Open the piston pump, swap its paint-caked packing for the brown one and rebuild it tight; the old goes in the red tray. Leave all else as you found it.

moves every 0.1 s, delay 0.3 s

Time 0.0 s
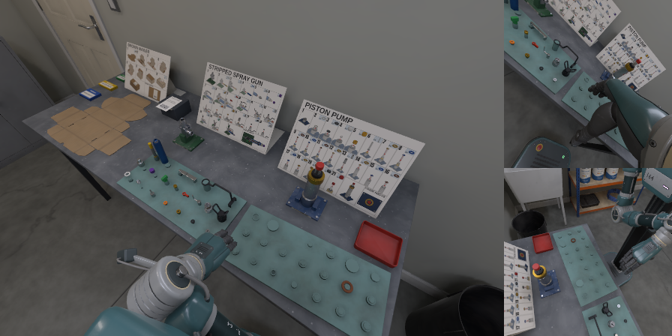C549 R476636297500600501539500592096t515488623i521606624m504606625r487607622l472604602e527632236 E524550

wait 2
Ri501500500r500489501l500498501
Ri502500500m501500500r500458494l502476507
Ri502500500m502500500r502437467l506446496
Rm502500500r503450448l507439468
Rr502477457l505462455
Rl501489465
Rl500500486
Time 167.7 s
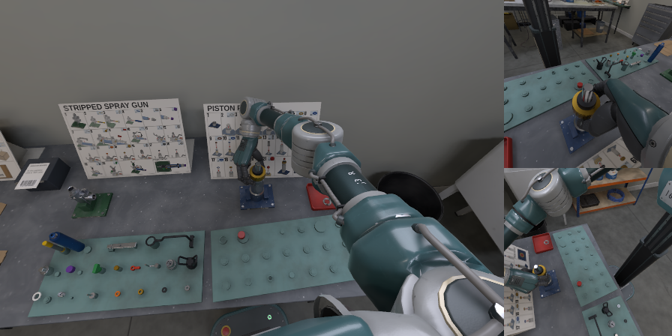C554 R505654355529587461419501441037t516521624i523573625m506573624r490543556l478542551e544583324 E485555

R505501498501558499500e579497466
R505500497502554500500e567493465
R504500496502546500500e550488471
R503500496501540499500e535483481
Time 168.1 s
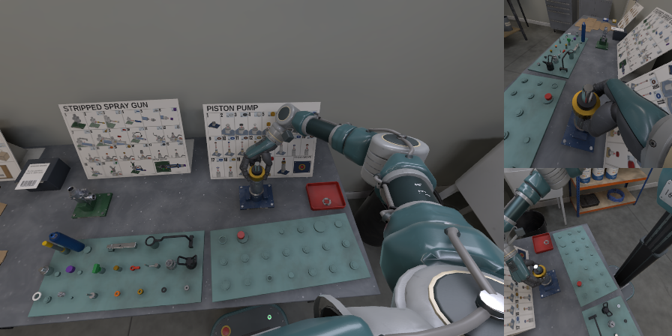C554 R505654355491587452403502522037t516521624i524573625m507573625r490543556l478542551e579584314 E485555

R501500497501533499500t504544482i498477494e524479490
R501500497501524500500
R500500497500518500500
R499500497500516500500e506492497
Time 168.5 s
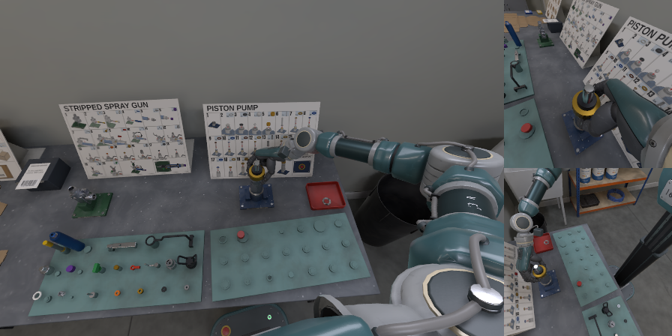C554 R506654356464588469436501577037t516521624i525573625m507573625r490543556l478542551e596577306 E485555

R499499496500515500500
R499499496500515500500e508515485
R498500496500515499500e507524480
R499500496500518499500e505527478
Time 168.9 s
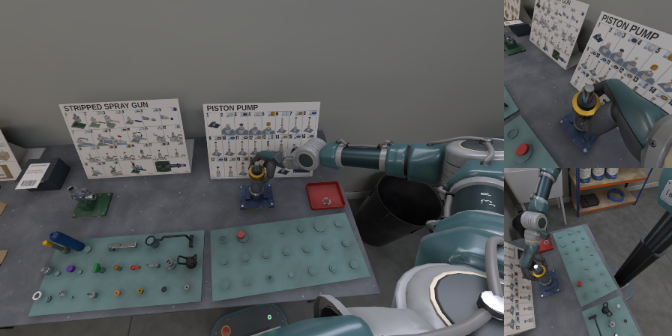C554 R506655355458587477454501589037t515521624i525573625m507573625r490543556l478542551e599574304 E485555

R499500496500524499500
R499500495501530500500
R498500495501533500500
R498500495501541500500
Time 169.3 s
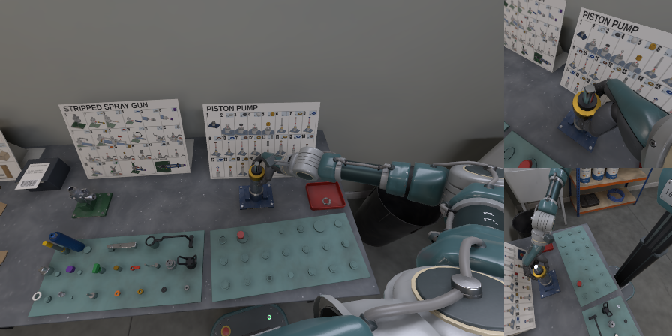C554 R506654355453588489480502598037t514521624i525573625m507573625r490543556l478542551e601586295 E485555

R497500495501550499500t507544481e465547489
R496500495501556499500e448551495
R495500496501558499500e434549499
R495499497500551499500e435538501
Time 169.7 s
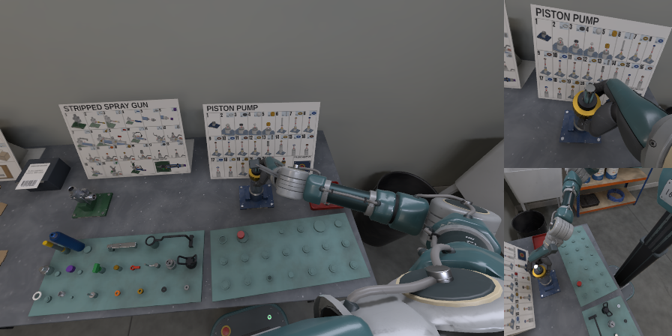C554 R506655355455588518539501592037t515521624i525573626m507573625r490543556l478542551e593603288 E485555

R496499498500539499500e446524502
R497499498500524499500e466512502
hold
hold
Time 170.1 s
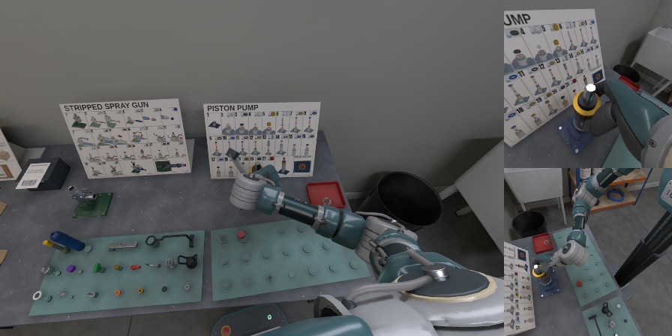C554 R506655354480588544592502538037t515521624i525573626m507573625r490543556l478542551e569619287 E485555

Rt507540485i496479494m499481494
Rt503519496i498491498m499491498
Rt499500500i501500500m500501500
Rt499499500i501501500
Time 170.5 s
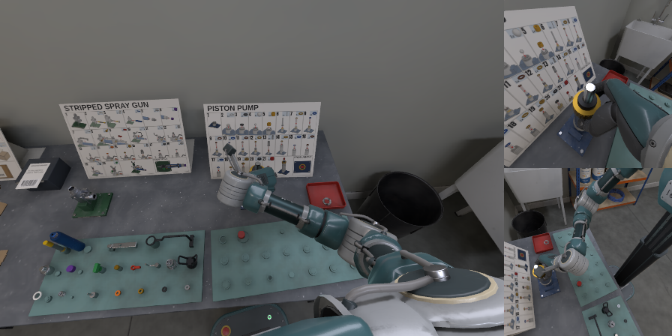C554 R506655354482588545594501534038t516520624i524573626m506572625r490543556l478542551e565620287 E485555

Rt499499500i501502500m501502500
Ri500502500m500502500
Rt500498499i500504500m500504500
Rt500493499i499507500m500508500r500500503l500499504
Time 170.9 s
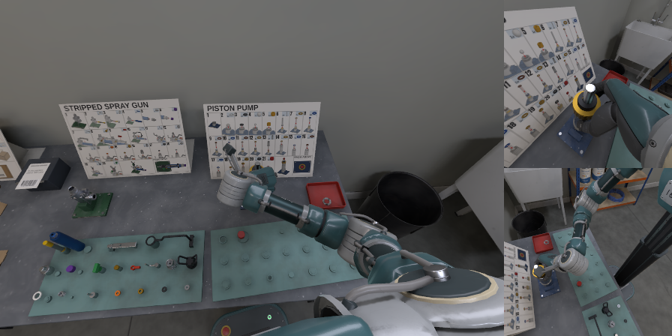C554 R506654354483588545594501534043t515517625i525575626m507574625r490543556l478542551e565620288 E485555

Rt500494500i499504500m500506500r500499504l500499503
Rt500498500m500502500r500498507l501498506
Rm500499500r500499504l500500503
R500500499500491500500t500502500r500501503l500500503
R501500500500479500500r500500502l500500502
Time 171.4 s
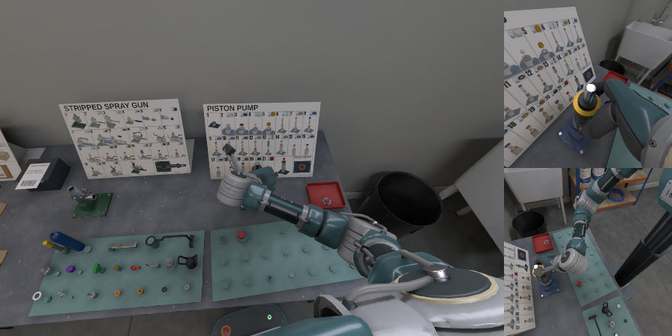C554 R506654354483588544594501535055t515511624i524580626m507582625r490542559l478540554e565620288 E485555

R503500501500464500500r500500502e552477499
R503500502500451501500
R503499502499444501500r500499501l501500501
R502499502499442501500r500499501e557445507
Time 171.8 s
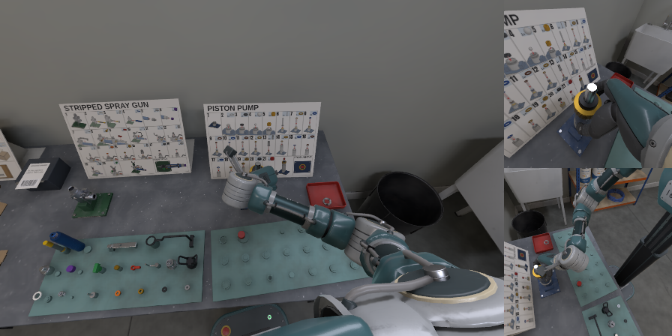C554 R506655354474588540584501554052t515513624i524580626m507580625r490541564l478540558e577615287 E485555

R500498502500448501500r500499501
R500498502500459501500l500499501
R499498502499465501500r500500501
R499498502500469501500
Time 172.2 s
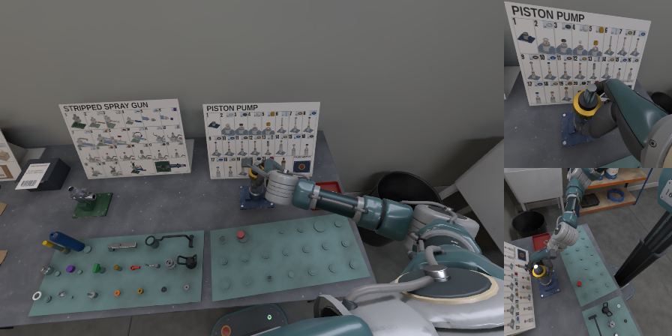C554 R505655355453588508520501598052t515513624i524580626m507580625r490540565l479540559e598595290 E485555

R500498502500475501500
R500499501500480501500e496472522
R500498502500483500500
R500499502500484500500e493485515
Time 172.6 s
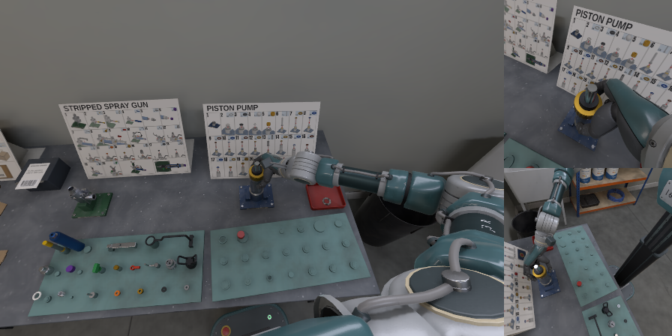C554 R505655354455588484470501595052t515513624i524580626m507580625r490540566l479539560e601582298 E485555

R498499500500483500500
R498499499500482500500
R497499500500477500500
R496500500500470500500
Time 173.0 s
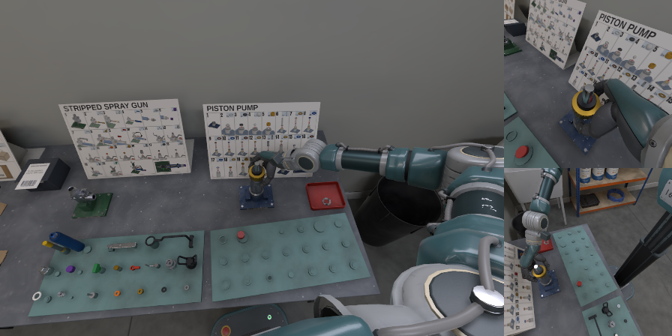C554 R506655355460588473447502585052t515513624i524580626m507580625r490540566l479539560e598576305 E485555

R495499500500465501500
R495499500500460501500
R495499500500452500500e445509531
R494499499500445500500e428503536
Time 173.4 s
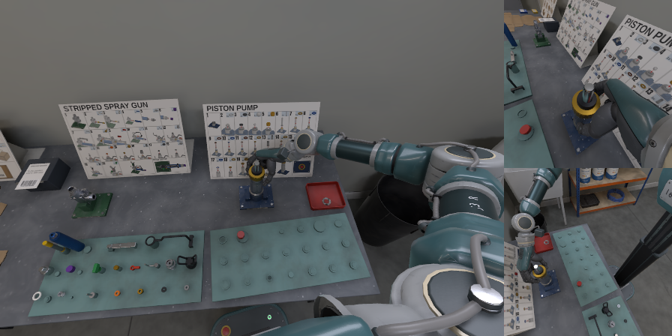C554 R505655355473588460419502559052t515513624i524580626m507580625r490540566l479539560e590582308 E485555

R494499498500442500500e415499534
R494499496500441499500e408496526
R495498496500441499500e403494514
R497497495500442499500e407494503
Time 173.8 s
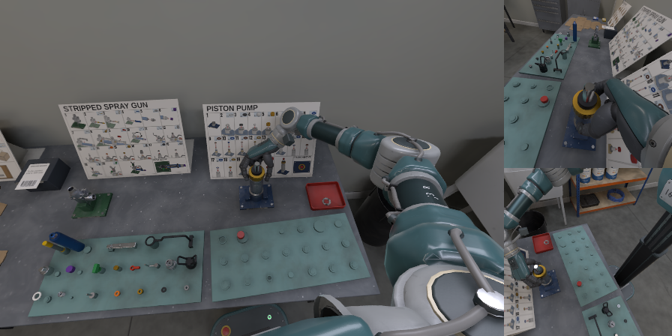C554 R505655355510588453402500479052t515513624i524580626m507580625r490540566l479539560e562585321 E485555

R498496494500442499500
R499497493501441499500
R500498493501441499500
R502499494501442499500e505489505
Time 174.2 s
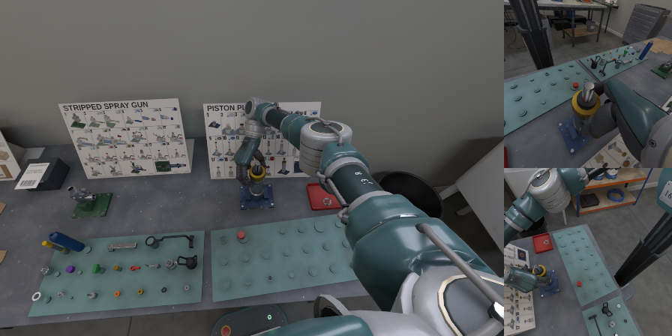C554 R505655354538588472442499418052t515513624i524580626m507580625r490540566l479539560e528582323 E485555

R501499494501442499500e510485508
R501499494500442499500e516484507
R501499494500443500500e518483508
R503499495500444500500e520479508
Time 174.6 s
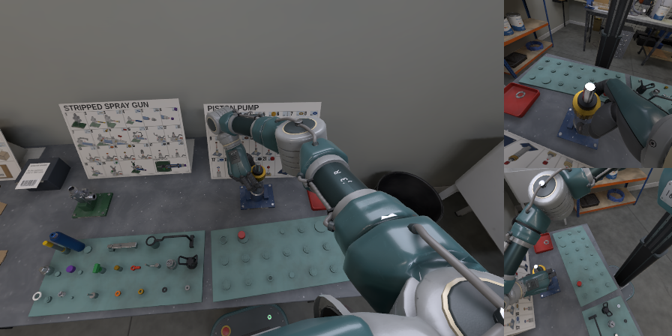C554 R505655354546588513525501403052t515513624i524580626m507580625r490540566l479539560e530578325 E485555

R504499496500444500500e521476508
R504499497499448500500
R503499497499459500500
R501499497500473500500e517493501
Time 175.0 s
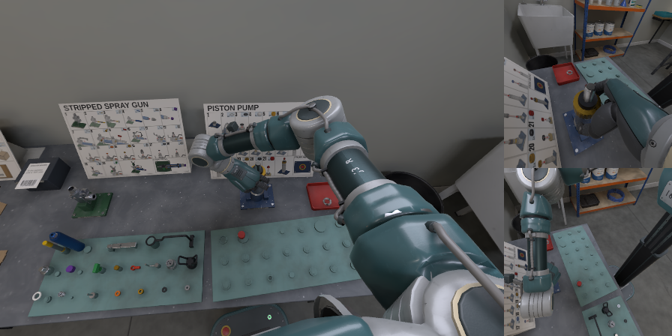C554 R505654354515587546594501466052t515513624i524580626m507580625r490540566l479539560e539569329 E485555

R499500498500488500500
R499500498500497500500
hold
hold
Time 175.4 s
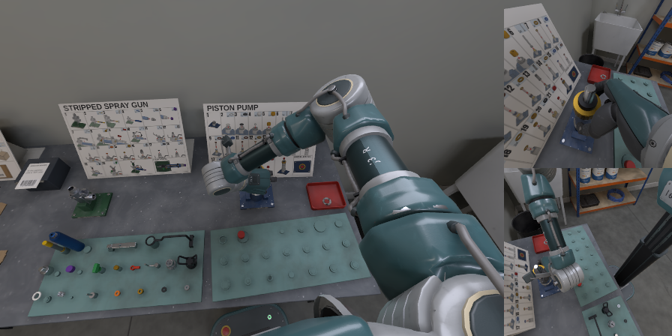C554 R506654354495588548600501508052t515513624i524580626m507580625r490540566l479539560e545564330 E485555

Rt500505500i500495500m500495500
R500500499
Rt500505500i500495500m500495500
Rt500504500i500494500m500495500
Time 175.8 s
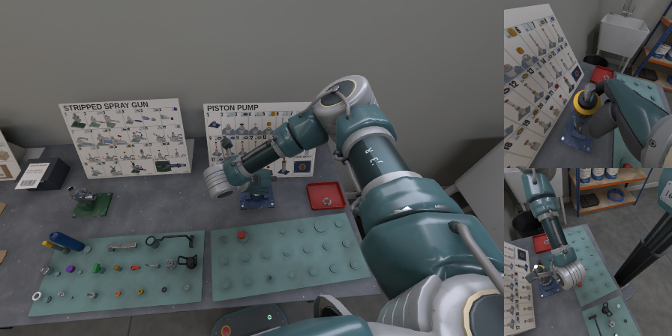C554 R505654353495588548600501509050t515514624i524579626m507579625r490540566l479539560e546564330 E485555

Rt500504500i500497500m499500500
Rt501505499i499496499m500497499
Rt502522495i498488497m499489496r500500498l500501498
Rt504537487i497480494m499481493r500500497l501500497
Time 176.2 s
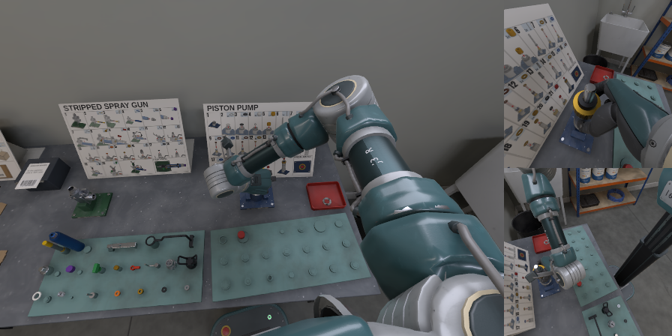C554 R506654354495588548600501509041t515519624i524574626m506575625r490540566l479539560e545564330 E485555

R498499499500506500500t504542483i497477493m499478492l501501497
R497499499500518500500t504542483i498476493m500478492r500500497l501501497
R496499499500532500500r500500497
R496499500501545499500r500500497l500500498
R496499500500554499500r500500497l500500498e473520494
R496499501500557499500e470514494
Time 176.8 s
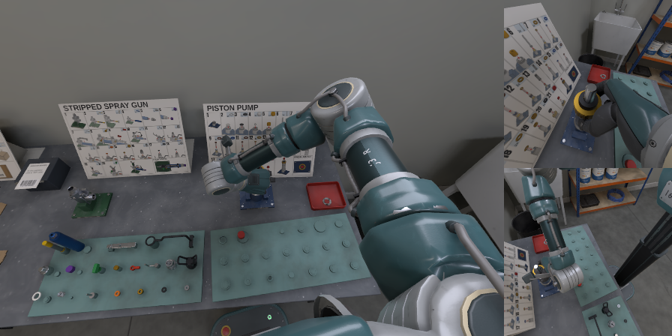C554 R505654354503588548600501491037t514522624i525573625m506574625r490540562l479540556e542568329 E485555

R496499502501557500500t506541483i496477493r500501497l500501498e474514493
R497499502501557500500e478517492
R498499503500557500500
R499499503500557499500r499501499l500501498
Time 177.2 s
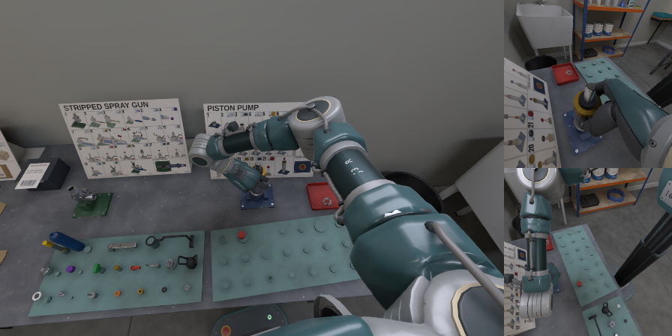C554 R505655354537588531563501422037t514522624i525573625m507574625r490540559l479540553e531575326 E485555

R501500503501557499500
R502500502501557500500
R503500502501557500500r500501499
R504501501501556500500e570505502
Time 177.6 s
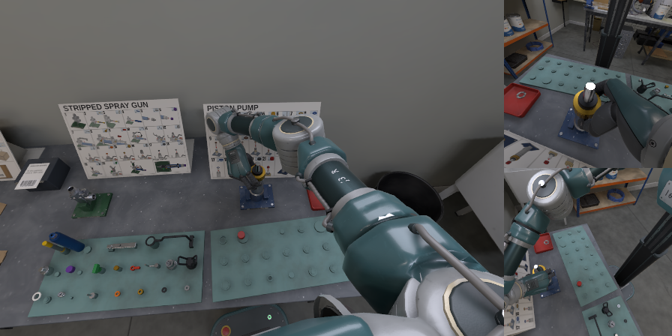C554 R505655354548588492482501402037t515521624i525573625m507574625r490541557l478541551e525582323 E485555

R504501500501557499500e584505494
R505501500501558499500e588506483
R505501499501558500500e586504473
R505501498501558500500e580499466
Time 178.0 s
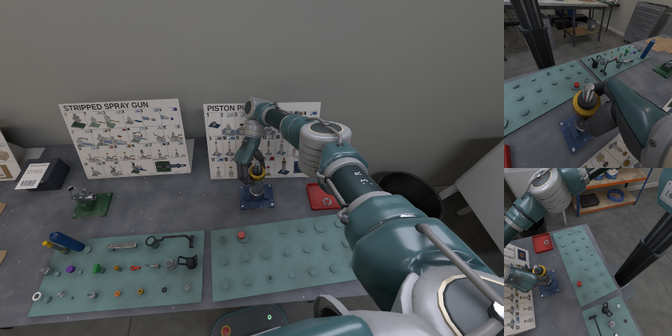C554 R505655355522588457409501458037t516521624i525572625m507573625r490542556l478542551e552584323 E485555

R504500497501554500500e567494466
R504500497501545500500e549490472
R503500497501538499500
R502500497501534499500
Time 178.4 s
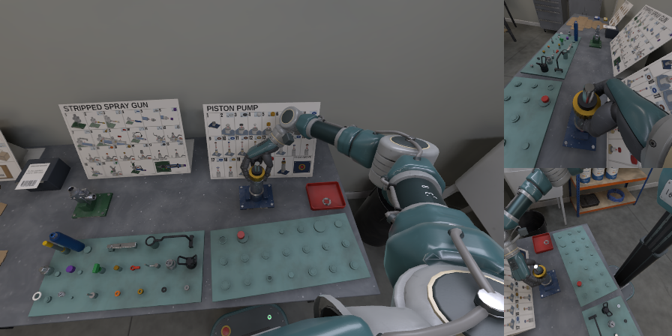C554 R505655355482587455408502539037t515521624i525572625m507573625r490542556l478542551e585583311 E485555

R501500497501526500500
R501500498501519500500
R500500497500516500500
R500500497500516500500e507502492
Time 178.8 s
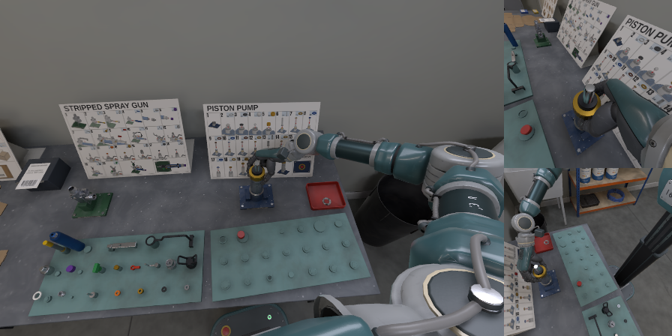C554 R505655355463588469438501578037t515521624i525572625m507573625r490542556l478542551e597577305 E485555

R499500496500516500500
R499499496500516500500e507523480
R499500496500518500500e505527478
R499500496500524499500e502530476
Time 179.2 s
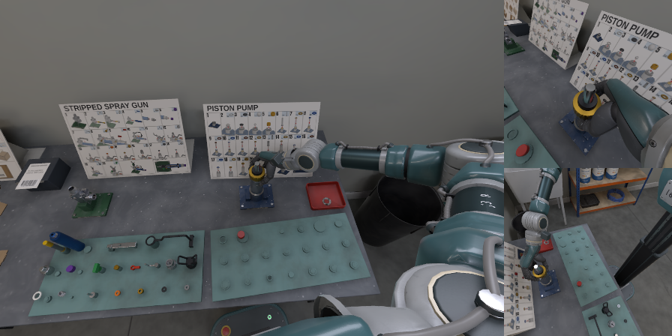C554 R506655355457588478455501589037t516521624i525572625m507573625r490542556l478542551e600577302 E485555

R499500495500530499500
R499500495501533500500
R498500495501539500500
R498500495500549499500e466547488
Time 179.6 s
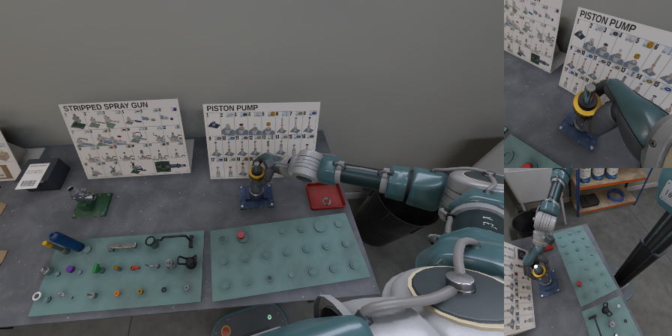C554 R505655354453588491485502599037t515521624i525572625m507573625r490542556l478542551e600590292 E485555

R497500495501556499500e449551494
R496500495501558499500e434549497
R496499496501551499500e434538499
R496499497500540499500e443525502
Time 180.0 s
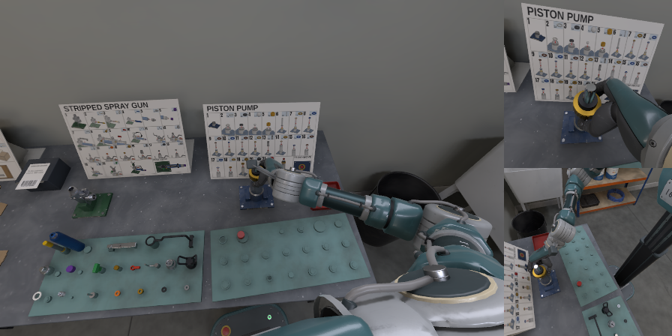C554 R506655355457588521547502588037t515521624i525572625m507573625r490542556l478542551e587609286 E485555

R497499497500525499500e463513503
R498499498500511499500
hold
hold
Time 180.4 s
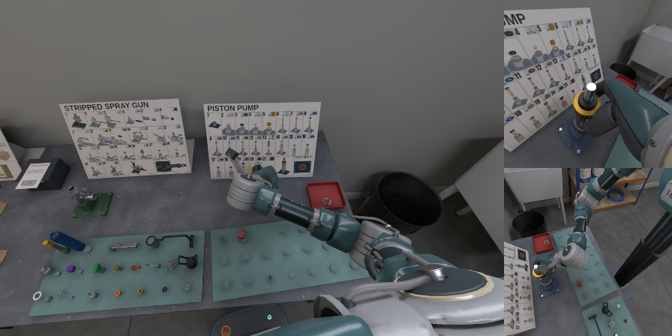C554 R506655354480588544592502539037t515521624i525572625m507573625r490542556l478542551e565621286 E485555

Rt503532490i497484496m499485496
Rt501510498i499495499m500496499
Rt500499500i500501500m500501500
Rt500499500
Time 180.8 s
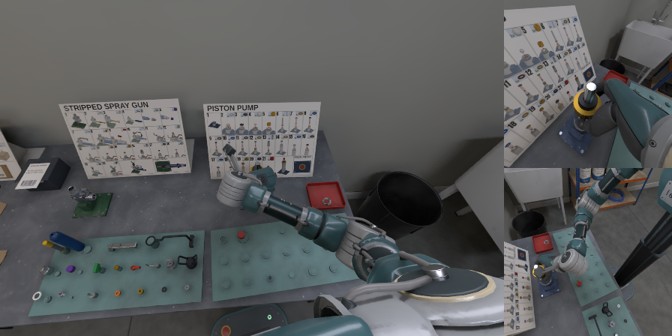C554 R506655354482588545594501534038t515520624i524573625m506574625r490542556l478542551e564621286 E485555

Rt500499500i500502500m500502500
Rt500499500i500502500m500502500
Rt500494500i500506500m500506500r500499502l500499501
Rt500493500i500506500m500506500r500499504l500498504
Rt500496500i499503500m500503500l501498506
Rt501500500m500499500r500499506l500500504
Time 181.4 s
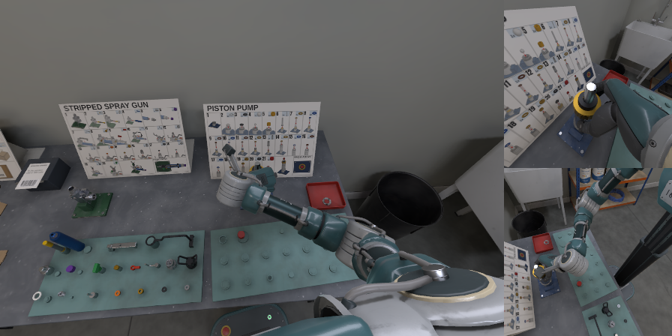C554 R506655354483588545594501534046t515516624i525577625m507578625r490542556l478542551e564621286 E485555

R500500499500497500500t500502500l500500502
R501500499500486500500m500499500r500499505l500500502
R502500500500473500500r500500502
R503499501500458501500r500500502e558472501
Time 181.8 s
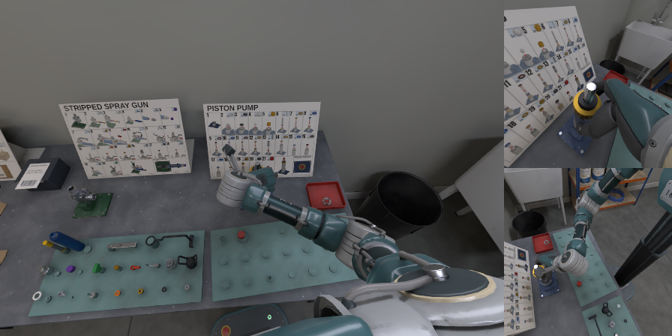C554 R506655354482588544593501536052t515513624i524580625m507580625r490540563l478540556e564621286 E485555

R503499502499448501500l501500502
R502499503499443500500e564447506
R500499503500444501500
R500498502500453501500l500499501
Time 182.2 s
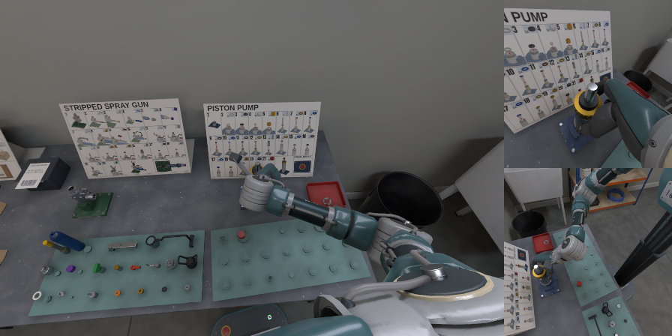C554 R506655355461588527560501580051t515514624i524580625m507580625r490540566l478540558e586610286 E485555

R500498502499462501500
R499498502499466501500
R499497502500471502500
R500497502501477502500e500469523
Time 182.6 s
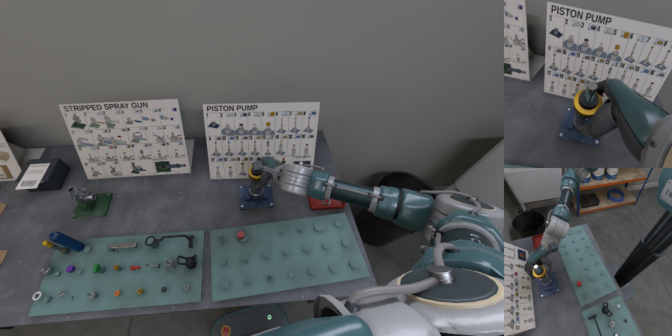C554 R505656354453588495493502600051t515514624i524580625m507580625r490540566l479539560e600592292 E485555

R500498502500481501500
R500499502500482500500e493481518
R499499501500483500500
R498499500500482500500
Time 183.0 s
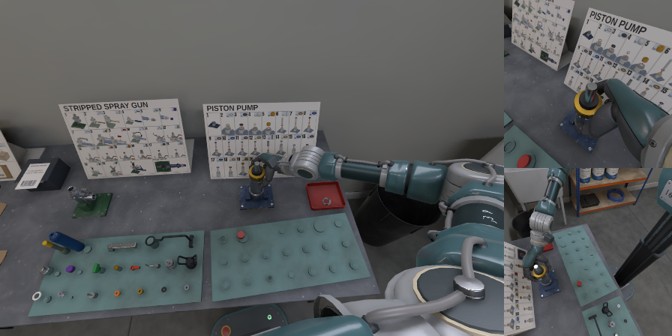C554 R505655355457587478457501590051t515514624i524580625m507580625r490540566l478539560e600579301 E485555

R498499500500480499500
R497499500500473500500
R496499499500467500500
R495499500500462501500
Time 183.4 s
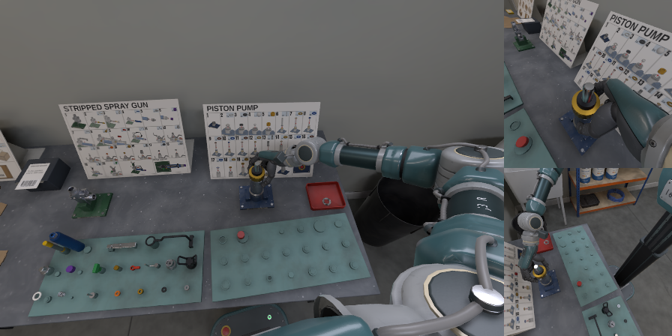C554 R506655355465588468435502576051t515514624i524580625m507580625r490540566l478539560e596579305 E485555

R494499500500455501500
R494499499499447500500e434506535
R493499499500443500500e419499537
R494498498500442500500e410495531
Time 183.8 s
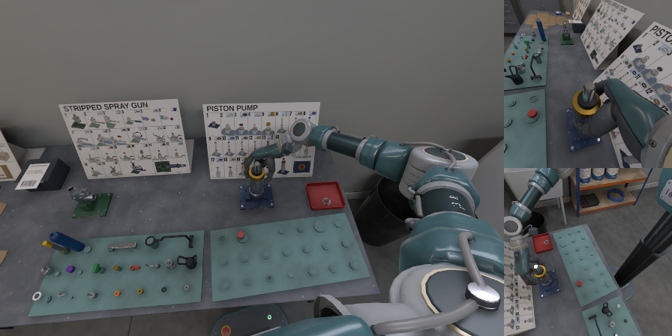C554 R505655355487588454404501529051t515514624i524580625m507580625r490540566l478539560e582586312 E485555

R495498496500441499500
R496498495500441499500
R497497494500441499500
R498497493501442499500
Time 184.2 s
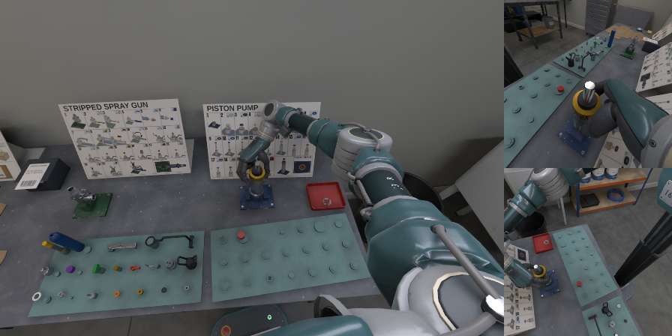C554 R505655355525588459415500448051t515514624i524580625m507580625r490540566l478539560e547584323 E485555

R499497493501442499500
R502498494501441499500e502490505
R502499494501442499500e510486508
R501499494500443499500e514486507
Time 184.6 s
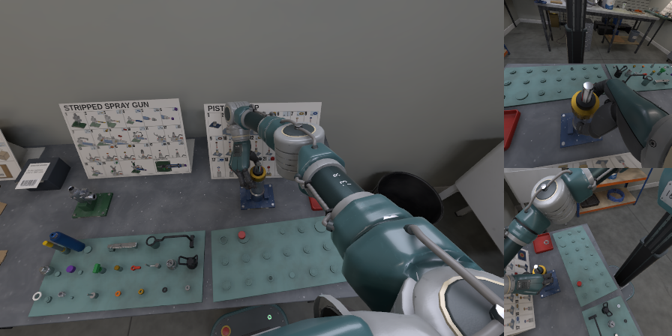C554 R505655354547588493484500401051t515514624i524580625m507580625r490540566l478539560e527583323 E485555

R501499494500443500500e517484508
R502499494500443500500e521482508
R503499495500443500500e522479508
R503500496499445500500e522477507
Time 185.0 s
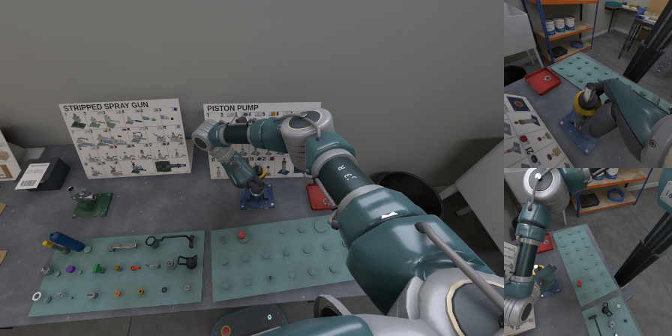C554 R505655354536588532565501424051t515514624i524580625m507580625r490540566l478539560e533576327 E485555

R503499497499455500500
R502499497499467500500
R500499498500482500500
hold
